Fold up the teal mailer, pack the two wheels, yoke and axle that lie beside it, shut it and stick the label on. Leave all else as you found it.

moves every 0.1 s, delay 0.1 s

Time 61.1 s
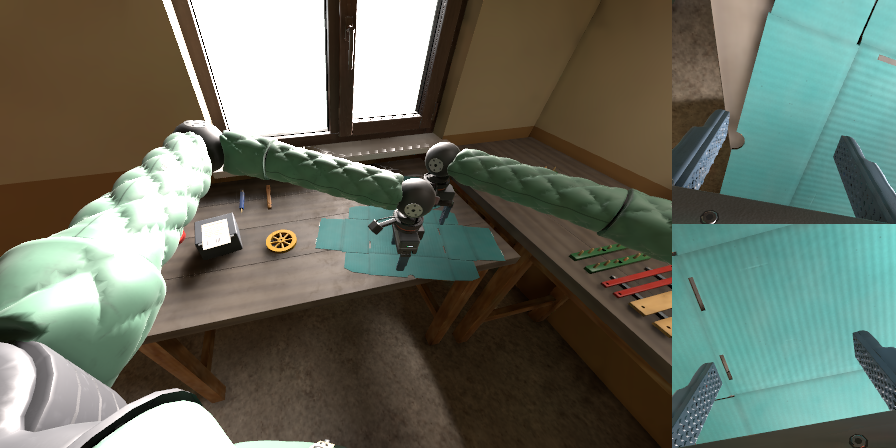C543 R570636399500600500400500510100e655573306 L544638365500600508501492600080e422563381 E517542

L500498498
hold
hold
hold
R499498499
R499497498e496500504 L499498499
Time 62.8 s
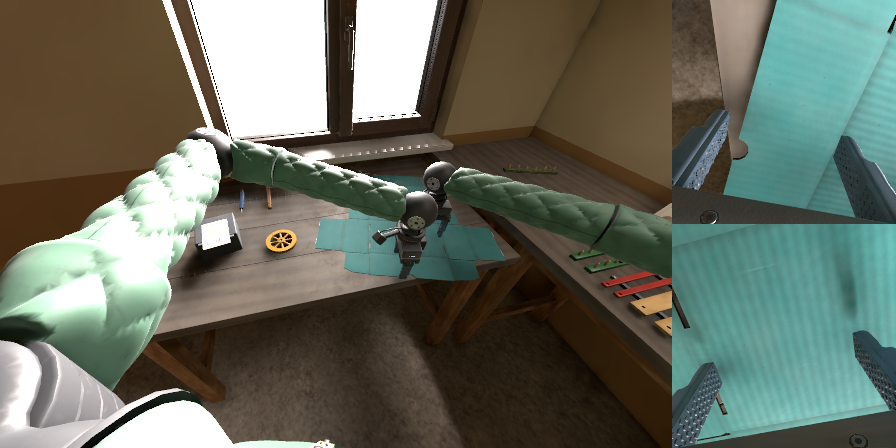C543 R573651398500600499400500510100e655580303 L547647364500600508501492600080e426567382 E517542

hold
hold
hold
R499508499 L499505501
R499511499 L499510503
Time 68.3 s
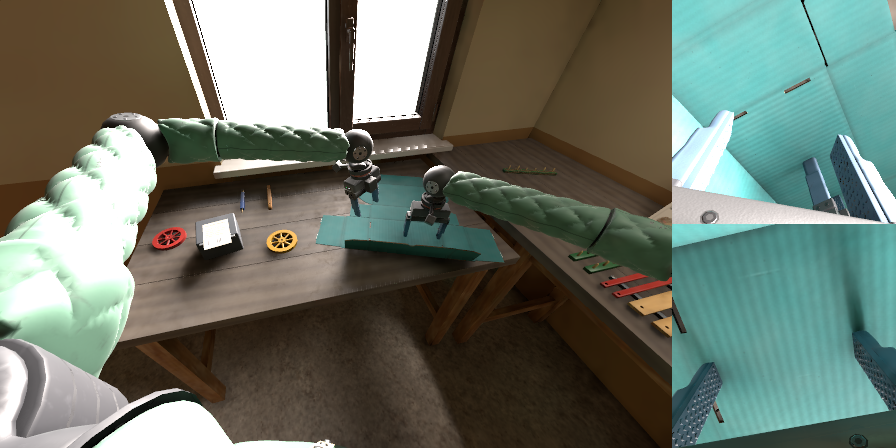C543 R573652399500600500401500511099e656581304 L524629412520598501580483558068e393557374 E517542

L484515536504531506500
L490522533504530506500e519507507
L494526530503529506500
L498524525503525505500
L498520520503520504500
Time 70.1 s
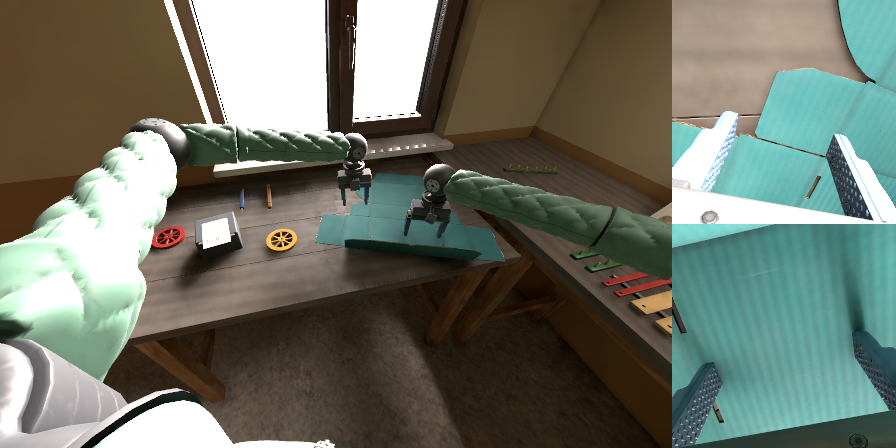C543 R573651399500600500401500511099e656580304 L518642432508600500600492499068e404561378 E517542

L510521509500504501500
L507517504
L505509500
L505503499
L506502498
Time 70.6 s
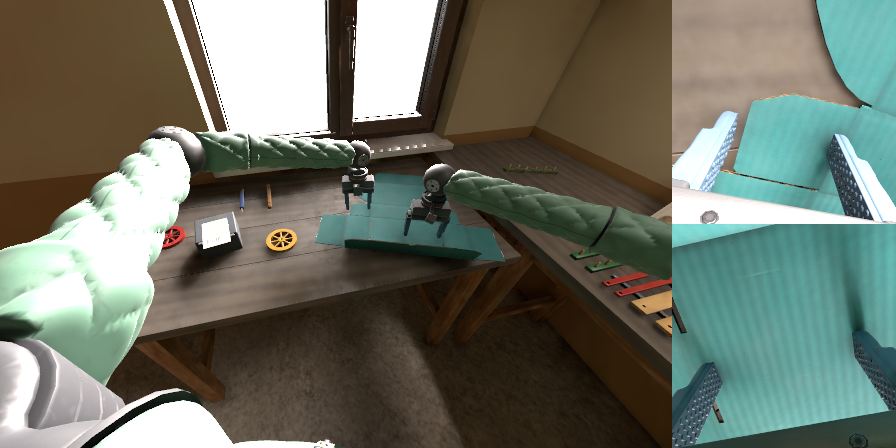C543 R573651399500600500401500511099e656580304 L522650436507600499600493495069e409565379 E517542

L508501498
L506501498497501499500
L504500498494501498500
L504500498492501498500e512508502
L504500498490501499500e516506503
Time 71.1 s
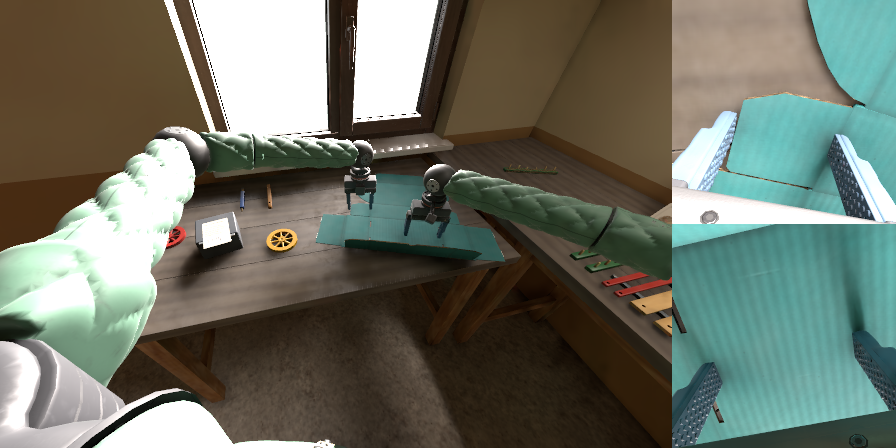C543 R573651399500600500401500511099e656580304 L523650436506600494600493495070e412566380 E517542

L504499498489501499500e518510503
L504499498489501499500e517512502
L503499497489502499500
L503499497491503499500
L504499496493505498500
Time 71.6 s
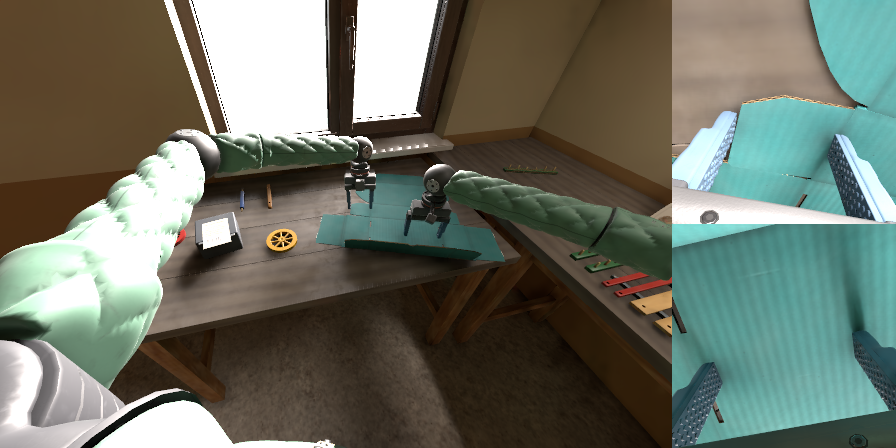C543 R573651399500600500401500511099e656580304 L523650435504597475600494494070e418568381 E517542

L503499496494507497500
L503498495496508496500
L503497496498507494500
L503492498498503491500
L504486499497499489490
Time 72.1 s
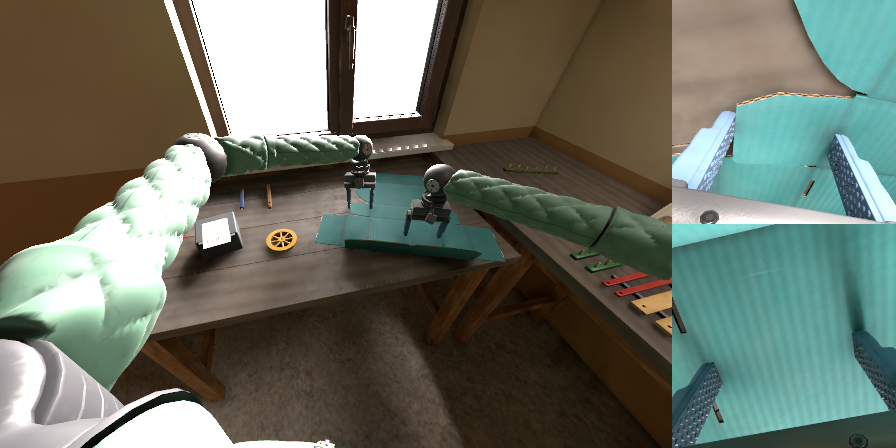C543 R573651399500600500401500511099e656580304 L523649434506594467598489484070e418570380 E517542

L503482500495498488500
L504482498494500489487e500506500
L506484498492501493500
L510485497491502498489
L514487497491503503500
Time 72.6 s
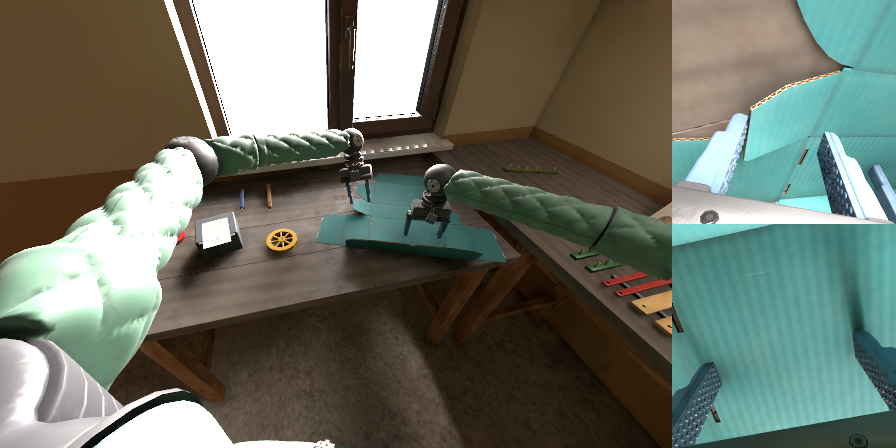C543 R574650399500600500401500511100e656580304 L524641435519589458595473487045e417571380 E517542

L516490496492503506488
L516495496491502509500
L513499497490502511490
L512501497491502512500
L511502497492501512490
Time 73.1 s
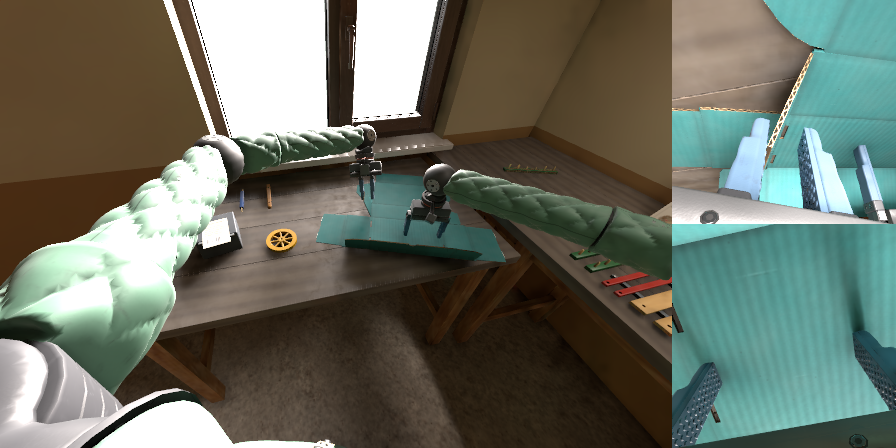C543 R573650399500600500401500511100e656580304 L531639434505582443598485486022e436571383 E517542

L508503498493501512500
L505503498494501511500e545504498
L501501499496500507500
L498499501
L497499501
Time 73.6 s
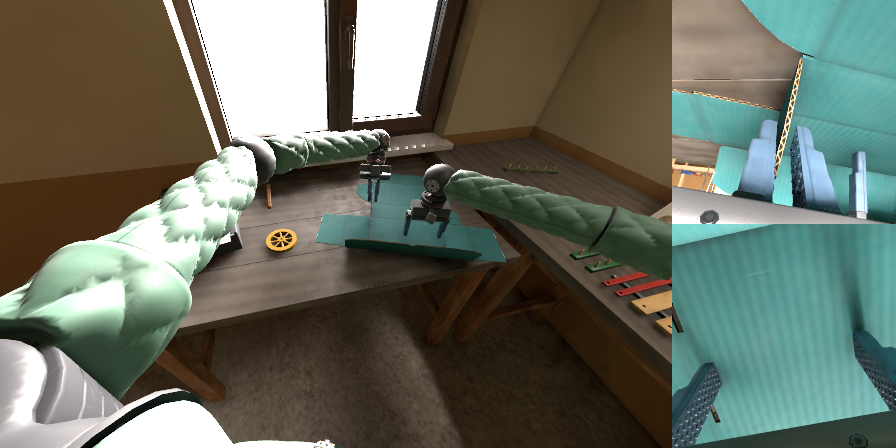C543 R573651399500600500401500511100e655580304 L533641433491575435599500486012e448572383 E517542

hold
L499499500500500500488
hold
L500499499
hold
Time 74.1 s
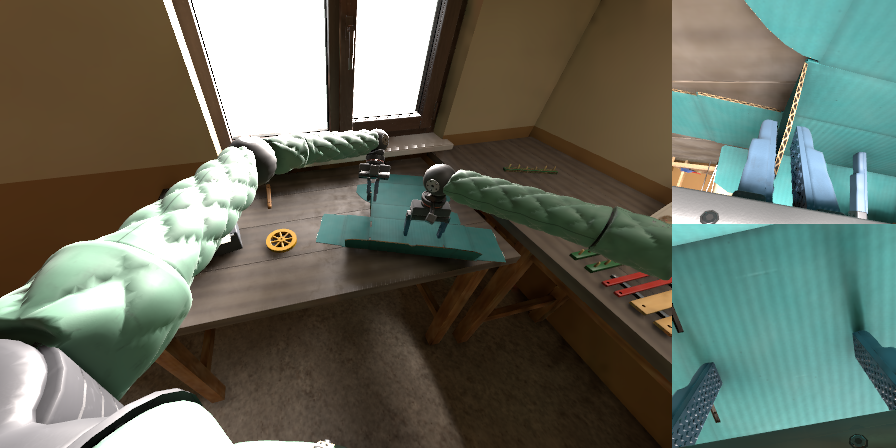C543 R573651399500600500401500511100e655580304 L533641434491575435599500486012e449572382 E517542

hold
hold
hold
hold
L498497498504500500500
L498496496509500500500
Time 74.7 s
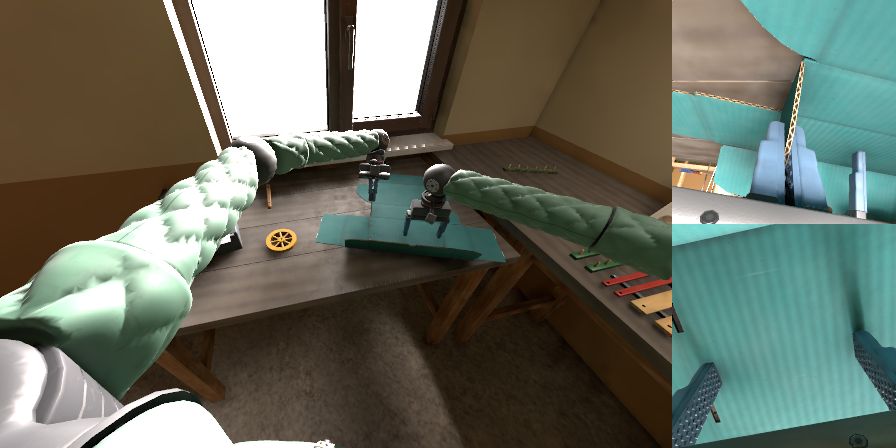C543 R573651399500600500401500511100e655580304 L533641434491575435599499486002e447571383 E517542

L497494495513500499500
L497493493515500499500
L497493492517500498500e476485501
L497492491519500498500
L498493490520500498500
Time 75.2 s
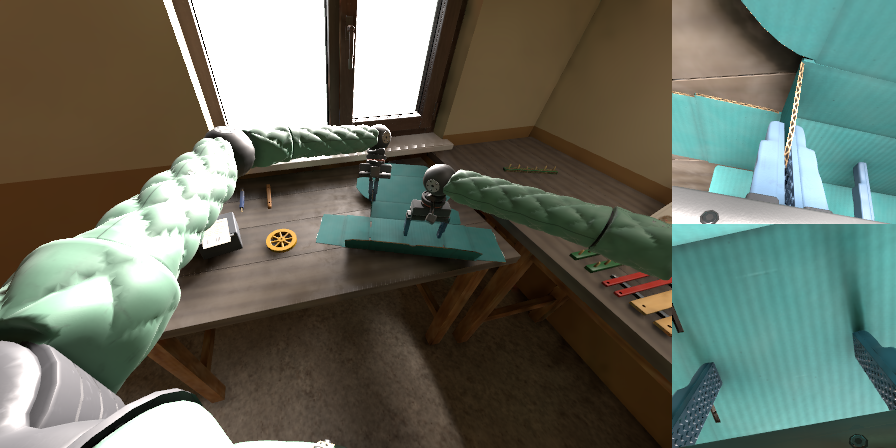C543 R573650399500600500401500510100e656580304 L533638431495590457599499486003e431563383 E517542

L498493489520500498500
L498493488519500498500
L498494488520500497500e478488497
L498495488520501497500e483487497
L498496488519501498500
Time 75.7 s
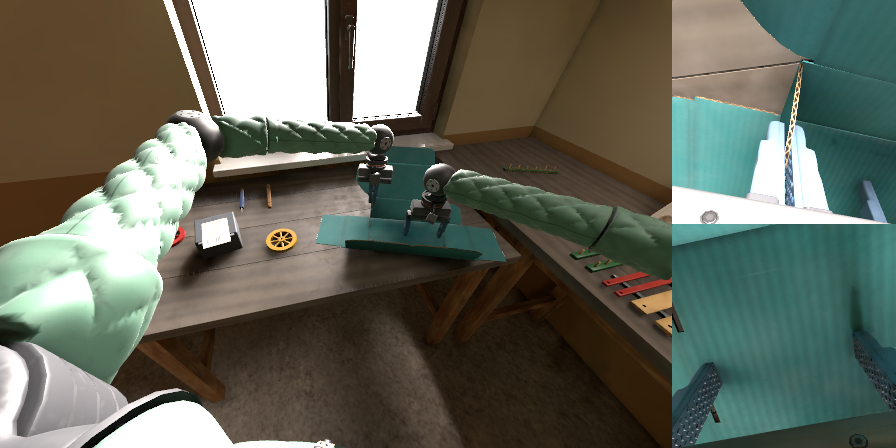C543 R573649399500600500400500509100e656579304 L532635426500600493599500486003e417554381 E517542

L498497487519500498500
L499498487519500498500
L498499487519501498500
L499501486519501498500
L498502486518500498500
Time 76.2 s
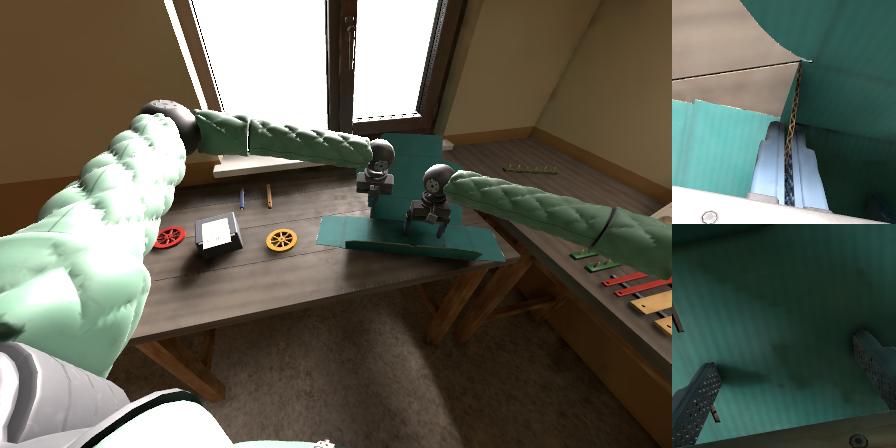C543 R573651399500600500400500509100e656580304 L532636421504595530599500486003e409552380 E517542

L499503486519500498500
L499505487518500498500
L499506488518500498500
Re496508502 L498507488517501498500e504510501
L498508489517501498500
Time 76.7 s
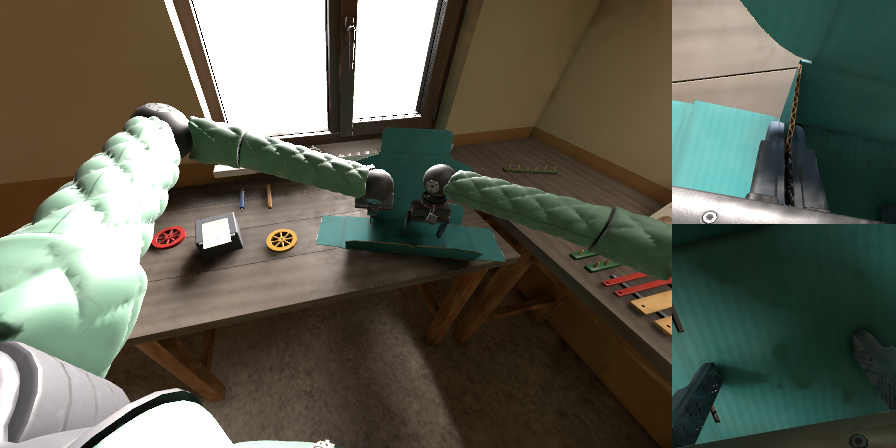C543 R573651399500600500400500509100e656580305 L531637416508577563599500487003e407554379 E517542

L499508491515500498500
L500508492511500499500
L500508495506500500500
L500508497
L500509499
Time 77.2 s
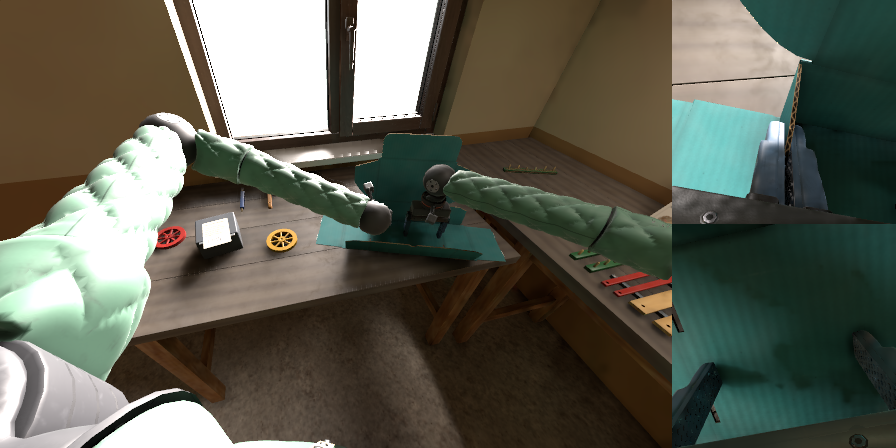C543 R573651399500600500400500509100e656580305 L531639413511560579599500486002e409559380 E517542

L500510500
hold
hold
hold
R502495496500490500479
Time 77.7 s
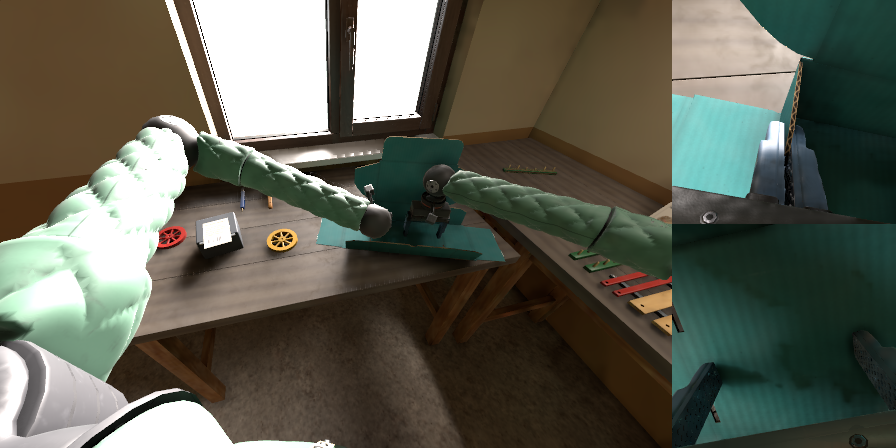C543 R573651400500600500400500509100e656580306 L531640412511561579599500486002e409560380 E517542

R505478493500478500460
R510463488500470500460
R516458483500468500460
R522463476500467500460e520479481
R526469472500467500460e523482475
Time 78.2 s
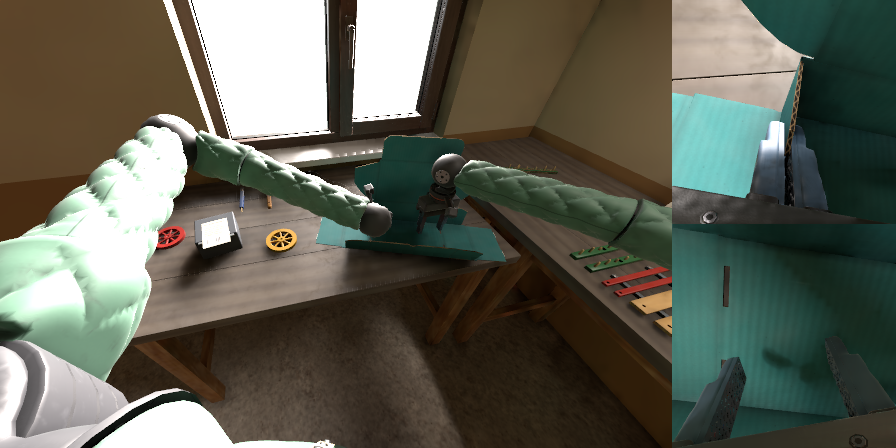C543 R578637393500600500406500465052e663571298 L530640412511562578599500486002e408559379 E517542

R528473470500467500460e523483473
R528475468500466500479
R525482464499466500500
R522489460499466500500
R520495456500466500500
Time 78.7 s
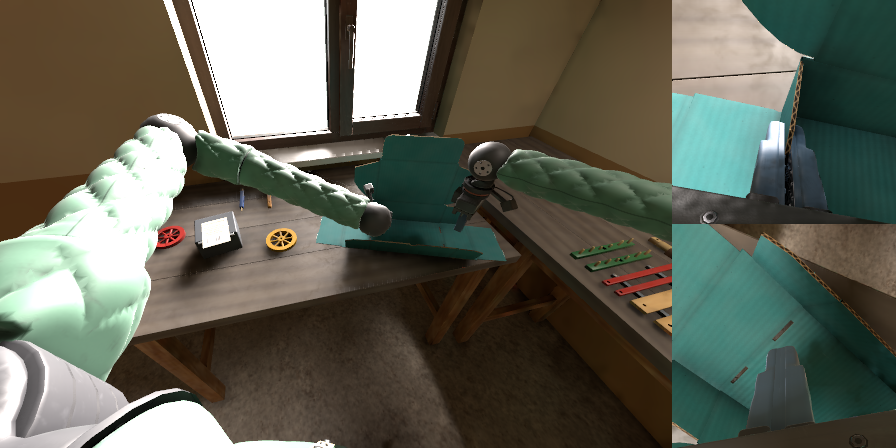C543 R592625377500600500443500418000e676564280 L530640412511562578599500486002e408559380 E517542

R517500456500468500500
R513512464500474499500e514502471
R508525478499482499500e507507484
R504531499499490500500e498511502
R501531517
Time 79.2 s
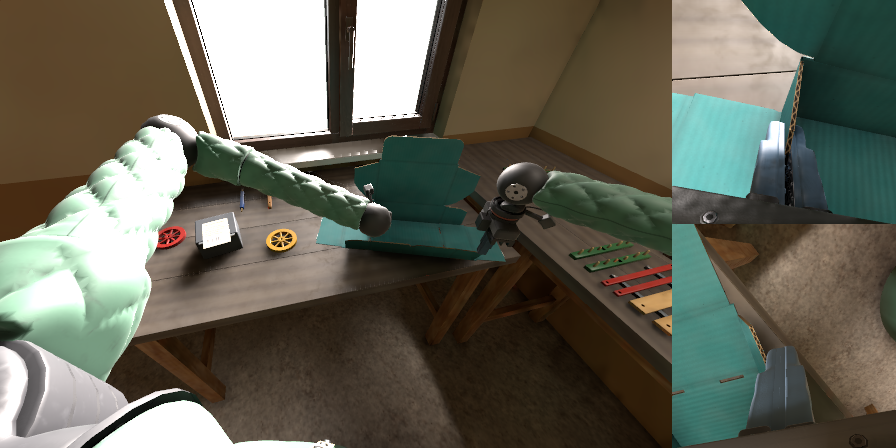C543 R599632360500600500485500401000e682566267 L530641412511562578599500486002e408559380 E517542

R498518534
R494506542
R483500542
R471501535
R459502524e474505541
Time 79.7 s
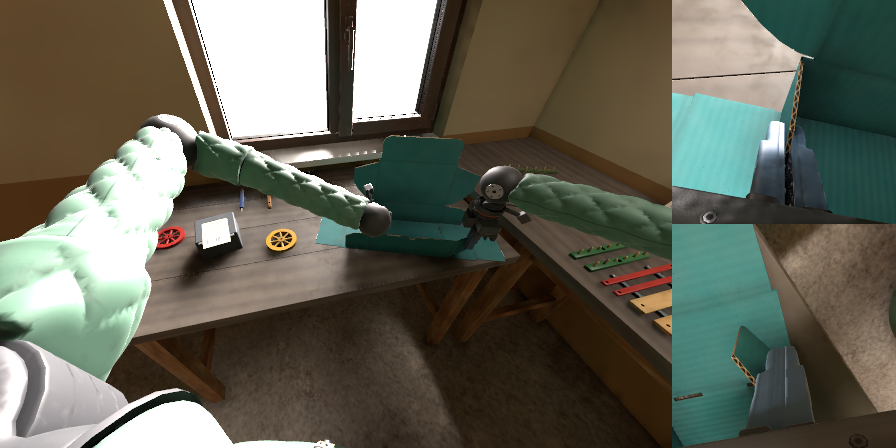C543 R596638378500600500486500401000e674569283 L530640412511562578599500486002e408559380 E517542

R456503514
R470502519
R488502528
R513503527501501504500
R529503519502500509500
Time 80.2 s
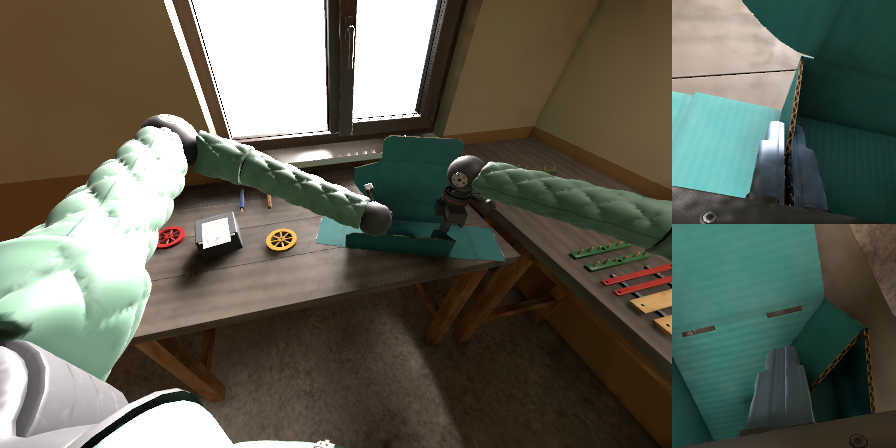C543 R583638390500600500486500401000e666571295 L531640412510562578599500487002e408559380 E517542

R542501509503500514500e519510471
R544500501503500517527e521511466
R542500498504501523500
R535500497504501529540
R532500497504500530540
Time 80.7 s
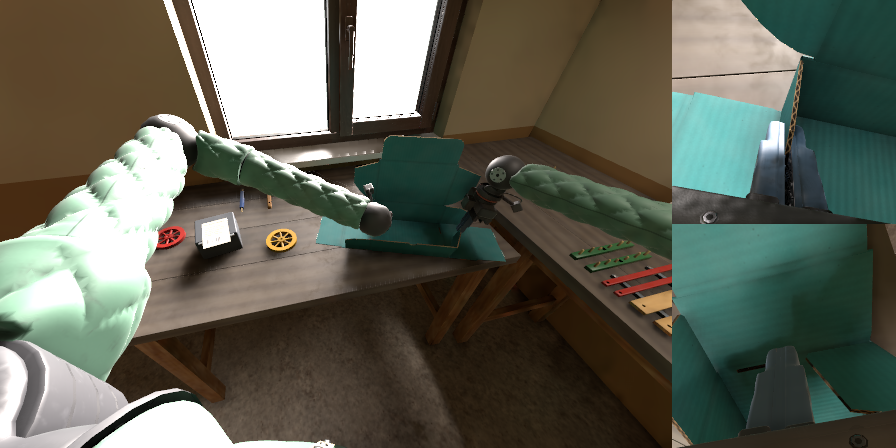C543 R603640393469595504486500401008e677578275 L530640412510562578599500486002e408559380 E517542

R526499497504500526526
R515500498503500516500 L498506501
R503499499
R498498500
hold
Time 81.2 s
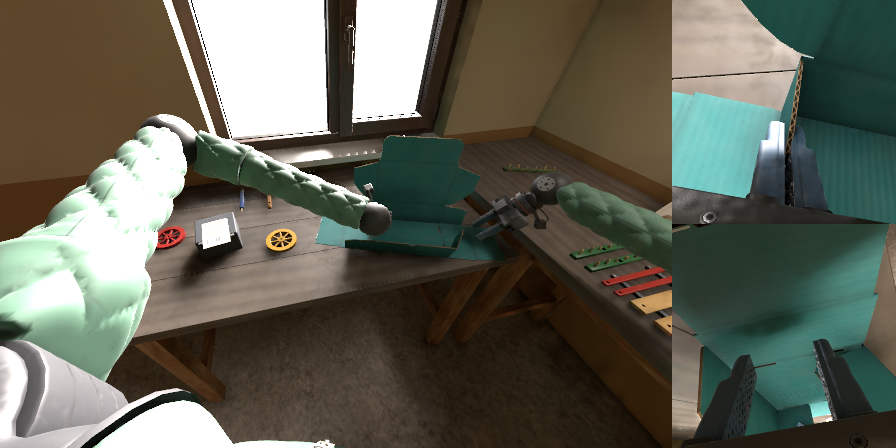C543 R612640392442581508486500401044e679585266 L530640412510562578599500486002e407559380 E517542

hold
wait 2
R498499499
hold
hold
R499499500
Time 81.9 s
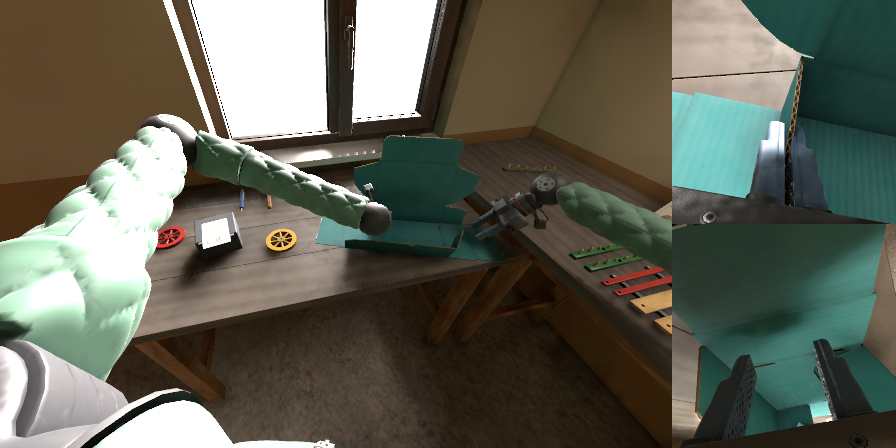C543 R612640392442581508486500401044e679585266 L530640412510562578599500486002e408559380 E517542

hold
R500499502500500501524
R502498505500500503500
R504498507500500504540
R504499508501500504533e495504508
R502499511501500503530
R498499517500500502500
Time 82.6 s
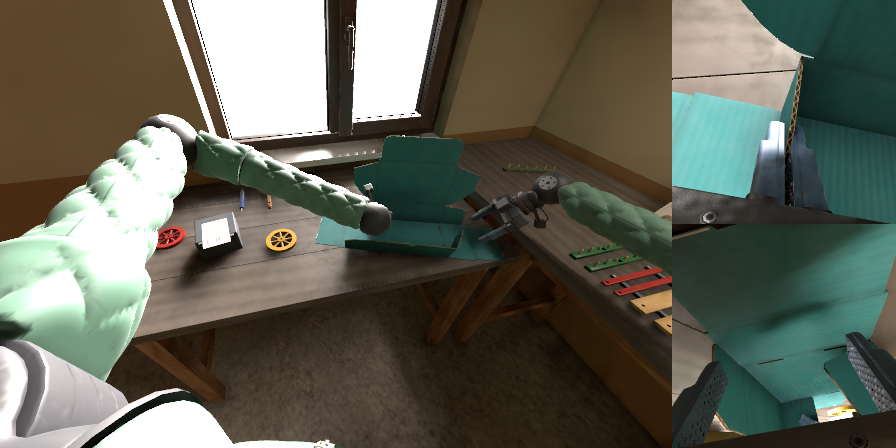C543 R614640395438578509486500401101e678586269 L530640412510562578599500486002e407559380 E517542

R489499518
R479499513
R475498500501500500491
R479498484e501503497
R484499475500500497476e506497490
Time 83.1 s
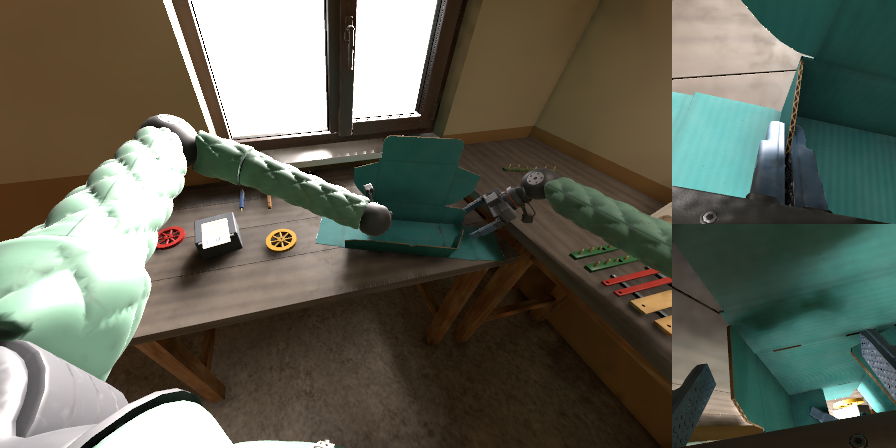C543 R606640400436577509486500401110e676587272 L530640412510562578599500487002e408559379 E517542

R488499476499500491500e505491495
R485500483498500484482e499486509
R484501491496500478500e493481523
R482503497496499473500e486480535
R481504501496499471500e481481541
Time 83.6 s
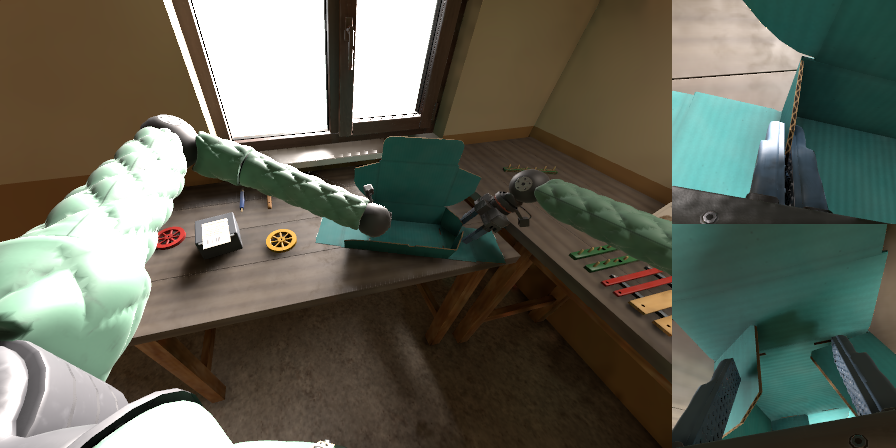C543 R599641392457590506486500401070e676579276 L530640412511562578599500486002e407559380 E517542

R479505502496500471500e476481546
R478506503496500473500e472484547
R476505503497500480506e473490541
R473504503499500490500
R473503503499500497515
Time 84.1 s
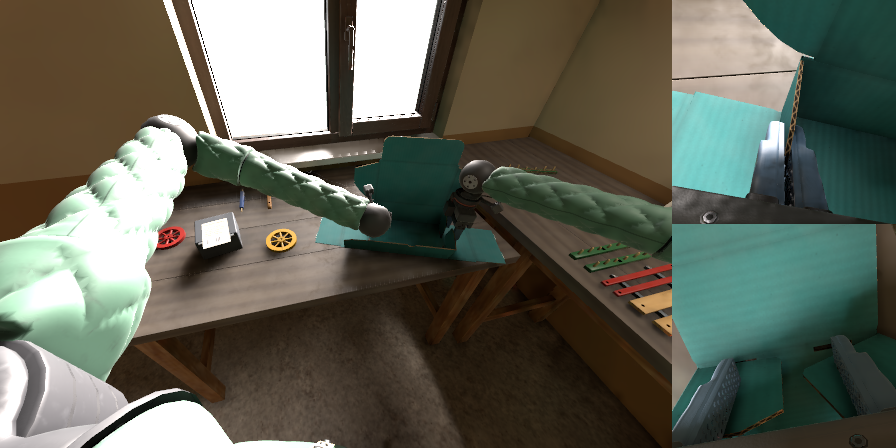C543 R589644393499600501486500401076e666571294 L530640412511561578599500486002e408559379 E517542

R475501503
R479499502500499500513
R482499502
R487499501500500500510
R490499501
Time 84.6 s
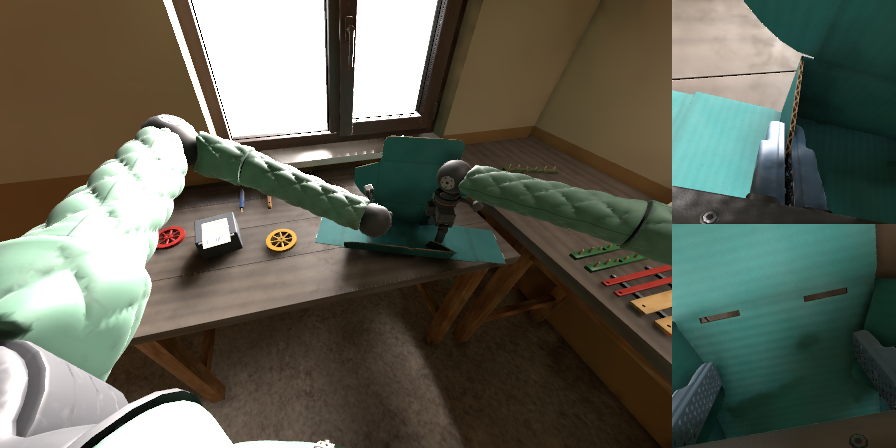C543 R578645394500600500486500401108e661572300 L530640412511561578599500486002e408559379 E517542

R493499500
hold
R501495499500500500492
R505488499
R510479498500500500482
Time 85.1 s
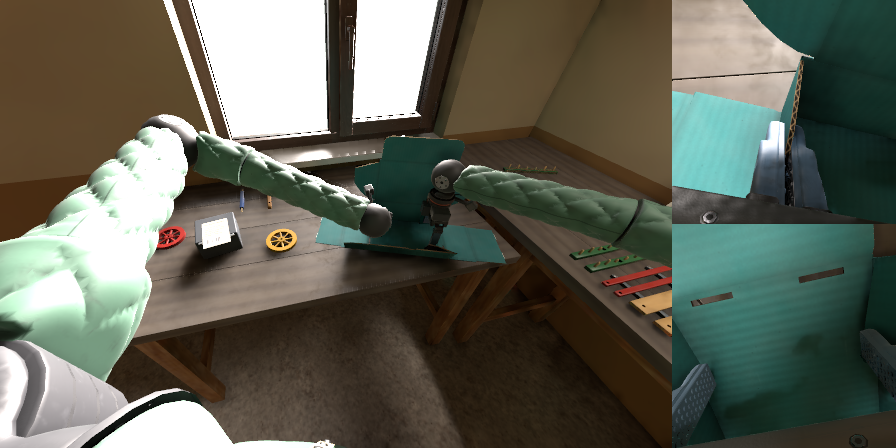C543 R577644394500600500486500401103e660572301 L530640412511561578599500486002e408559379 E517542

R515472497e507488494
R518467497500500500509e509484492
R520466497e509485491
R519470497500500500510e507489493
R517476497e507491492
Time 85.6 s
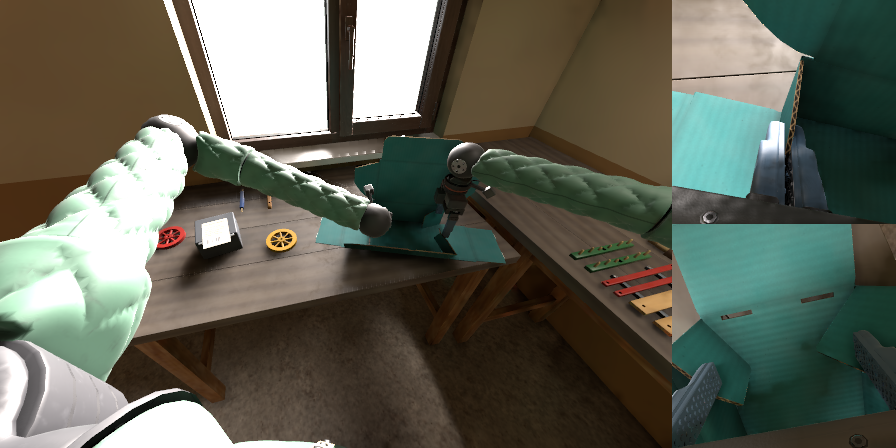C543 R585630393500600500486500401104e666564295 L530641412511561578599500486002e408560379 E517542

R512485496
R505492498
hold
hold
hold
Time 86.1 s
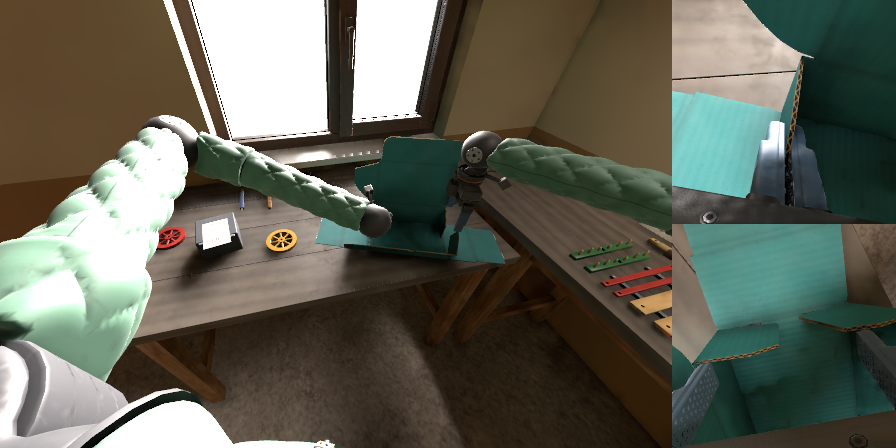C543 R589625392500600500486500401104e668562293 L530641412511561578599500486002e408559379 E517542

hold
R498503491500501500506
R497508484500502500500
R499509488
R500507499
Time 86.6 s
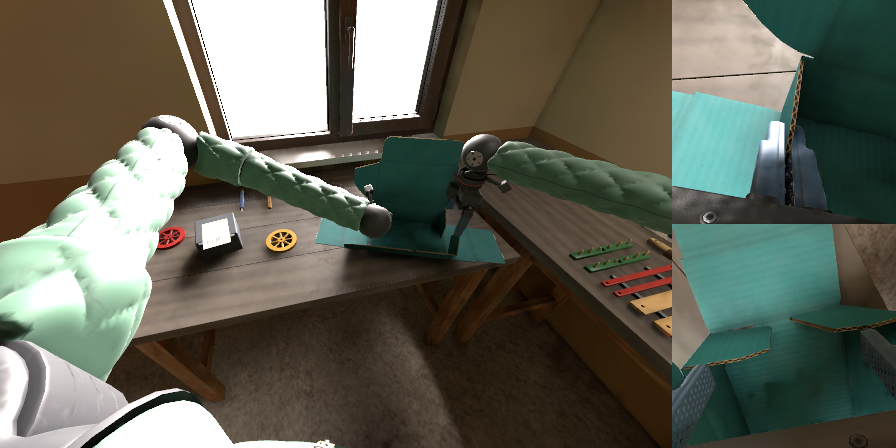C543 R589627389500600500485500401110e669564291 L530641412511561578599500486002e408559379 E517542

R500506508
R500505512500500500475
R500506510
R500508506501500500460
R500510503501500500461
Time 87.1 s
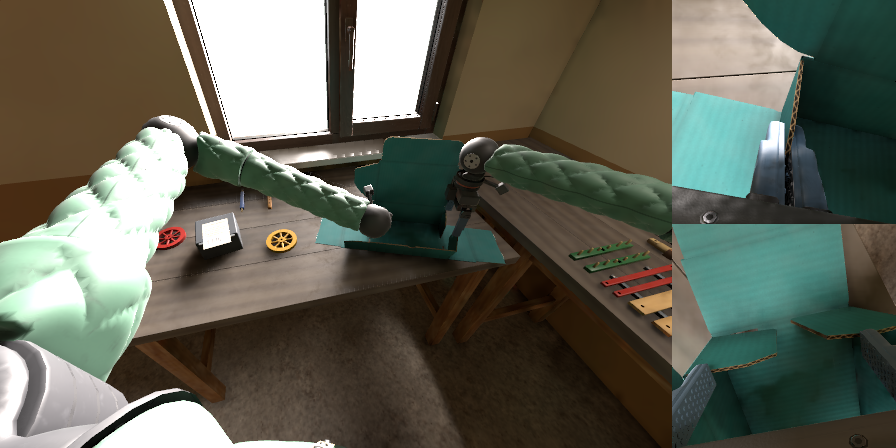C543 R590630393500600499485499401091e667565294 L531641412511561578599500486002e408559380 E517542

R500510502
R500511501 L499503500
R499515500 L499501499
R499515499 L499500498
L499499498501500500532
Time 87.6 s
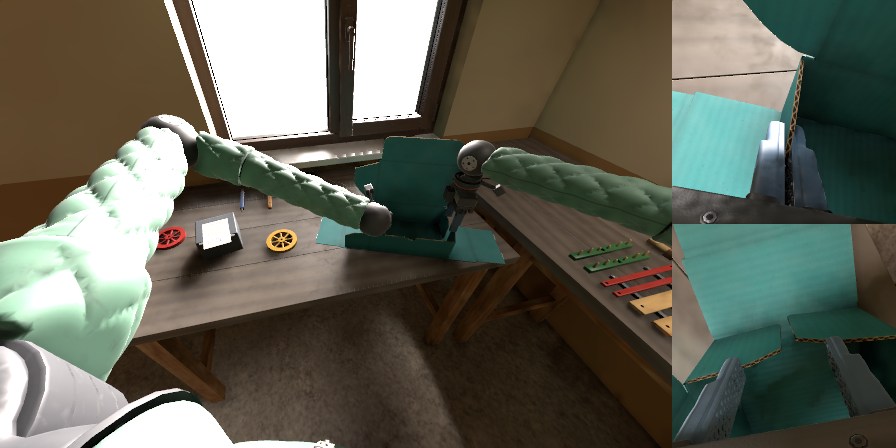C543 R590632394500600498485498401061e666566295 L531641412511563577599500486002e408559380 E517542

hold
hold
hold
L499497496
L498489486
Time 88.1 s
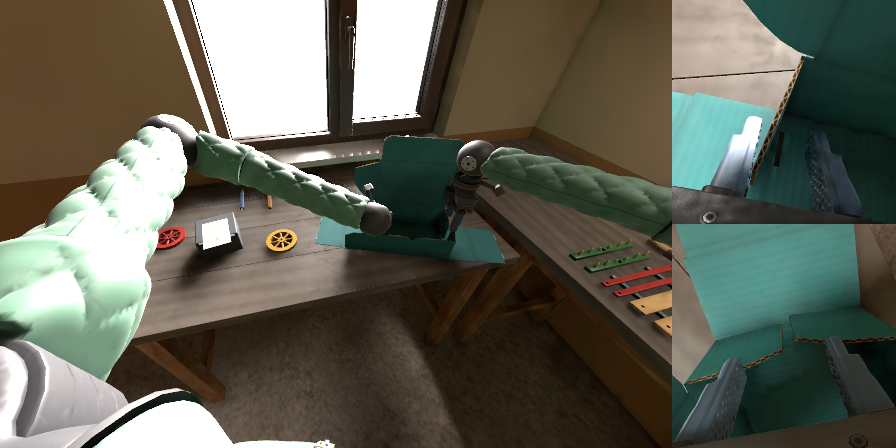C543 R590632394500600499485499401061e666566294 L530641412510563577599500486034e408559379 E517542

L495480475500500500504
L492476471497496497500
R499513496 L490478474493490494509
L489485481488481491500e499504499
Re498506502 L490491488484474489508e500508500
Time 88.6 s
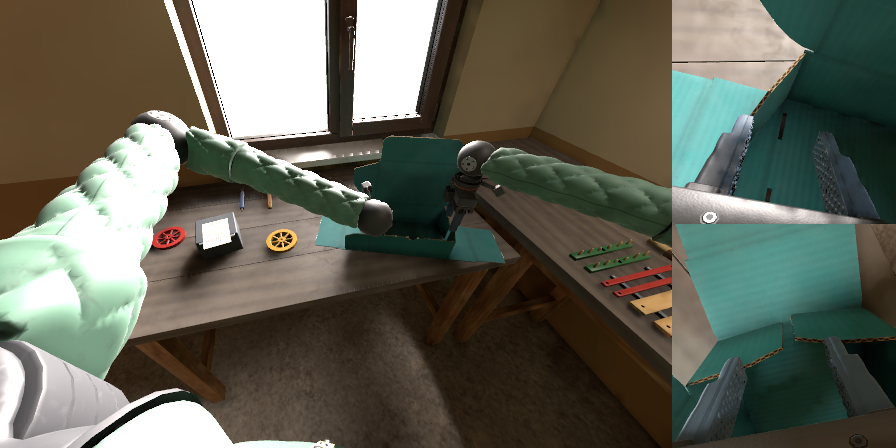C543 R590632394500600500485500401060e667567294 L527631400507568573600494496047e404557378 E517542

L491494491482472488500
L489493492481471487509
R499513496 L488494492481470487500
L488494492482471487509
L488495492482471487500
